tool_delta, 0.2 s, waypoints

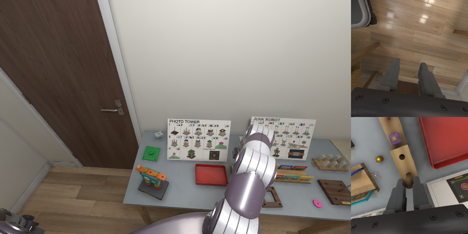R 392 864 493, -1 100 -1, -97 0 22, 18. L -640 859 134, 1 100 0, -100 1 3, 38. Base. Head -17 43. Camera 1739, 0 69 73, 100 0 0

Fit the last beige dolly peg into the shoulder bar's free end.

R500499490500500500492 L500500500 B500500500 E500500
